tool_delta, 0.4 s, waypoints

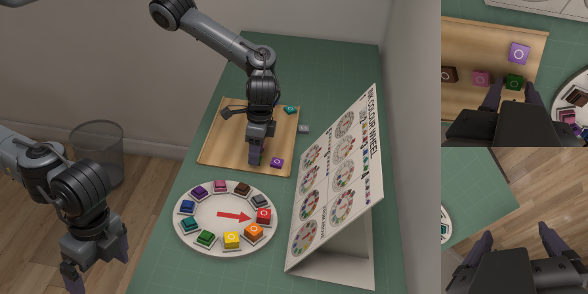R -198 684 515, 0 100 0, -53 0 -85, 94. L 114 809 1020, 0 100 0, -26 0 -96, 46. Base. Camera 1641, 1 61 79, 100 -2 0

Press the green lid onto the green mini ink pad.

R501500500 L501500511499501499500 B500500500
